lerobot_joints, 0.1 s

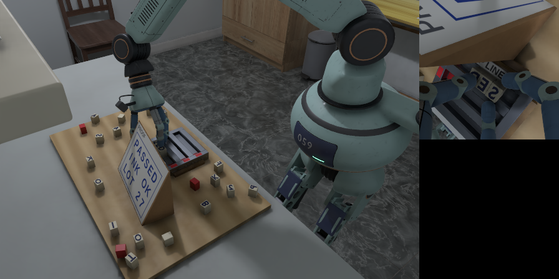R joints 39 47 89 35 60 30, 431 -231 857, 7 50 -87, -3 -87 -50, 35, tips 0 -26 146, 22 12 147, -22 12 146. Torso joints 281. Base. Camera 723 435 1429, -45 -64 -62, -82 58 0
{"j1.pos": 38.9, "j2.pos": 46.9, "j3.pos": 89.3, "j4.pos": 35.3, "j5.pos": 60.3, "j6.pos": 29.6, "grip.pos": 25, "thumb_x.pos": 0.0, "thumb_y.pos": -25.5, "thumb_z.pos": 146.4, "index_x.pos": 22.5, "index_y.pos": 12.4, "index_z.pos": 146.7, "middle_x.pos": -22.1, "middle_y.pos": 11.8, "middle_z.pos": 145.9, "t1.pos": 281.0, "forward.pos": 0.0, "left.pos": 0.0, "turn_left.pos": 0.0}

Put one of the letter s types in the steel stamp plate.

{"j1.pos": 39.0, "j2.pos": 46.3, "j3.pos": 89.4, "j4.pos": 35.2, "j5.pos": 60.6, "j6.pos": 29.8, "grip.pos": 25, "thumb_x.pos": 0.0, "thumb_y.pos": -25.2, "thumb_z.pos": 146.5, "index_x.pos": 21.8, "index_y.pos": 12.8, "index_z.pos": 146.7, "middle_x.pos": -22.2, "middle_y.pos": 13.8, "middle_z.pos": 147.1, "t1.pos": 281.0, "forward.pos": 0.0, "left.pos": -0.2, "turn_left.pos": 0.0}
